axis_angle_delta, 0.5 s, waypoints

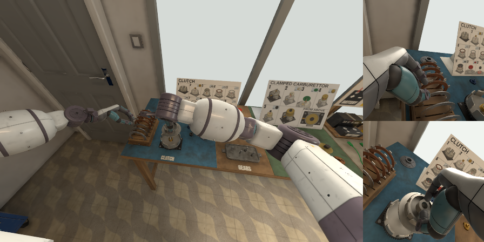R 610 106 160, -1 -1 -100, 100 0 -1, 11, tips 24 36 133, 26 78 135, 9 55 80. L 658 372 127, 6 -71 -70, -100 -4 -4, 13, tips 21 -42 154, 30 -75 154, 6 -75 154. Base. Head 6 46. Camera 184 10 647, 69 8 -72, 11 -99 0

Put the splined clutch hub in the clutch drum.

right position: 0.2 1.1 -2.8; rotation: 0.74 -0.64 0.20 0.6; gripper: 0.0; thumb: 0.2 1.7 -0.8; index: 0.3 -1.8 -0.9; middle: 0.0 0.0 0.0
left position: 0.0 -0.1 0.1; rotation: 0.30 -0.93 0.20 0.1; thumb: 0.0 0.0 0.0; index: 0.0 -0.1 0.0; middle: 0.0 0.0 0.0
base: 0.0 0.0 0.0
head: -0.1 0.0
